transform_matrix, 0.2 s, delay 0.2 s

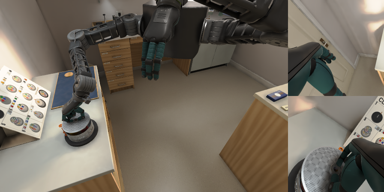R 587 -322 957, 4 2 -100, 68 -74 1, 10, tips 17 29 107, 18 63 108, 6 45 62, -10 43 56. L 520 81 1330, 0 0 -100, -100 0 0, 96, tips 15 12 123, 21 -106 124, 4 -106 125, -13 -107 122. Base. Camera 868 211 1537, -67 -32 -67, -40 91 -4
right matrix: 0.734 0.678 0.038 0.587 0.677 -0.735 0.023 -0.322 0.044 0.009 -0.999 0.957; gripper: 0.010; thumb: 0.017 0.029 0.107; index: 0.018 0.063 0.108; middle: 0.006 0.045 0.062; ring: -0.010 0.043 0.056
left matrix: 0.000 -1.000 0.000 0.520 -1.000 0.000 0.000 0.081 0.000 0.000 -1.000 1.330; gripper: 0.096; thumb: 0.015 0.012 0.123; index: 0.021 -0.106 0.124; middle: 0.004 -0.106 0.125; ring: -0.013 -0.107 0.122
base: 0.000 0.000 0.000

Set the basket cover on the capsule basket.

right matrix: 0.734 0.678 0.039 0.588 0.677 -0.735 0.024 -0.322 0.045 0.009 -0.999 0.948; gripper: 0.000; thumb: 0.018 0.044 0.100; index: 0.021 0.047 0.099; ring: -0.010 0.042 0.056
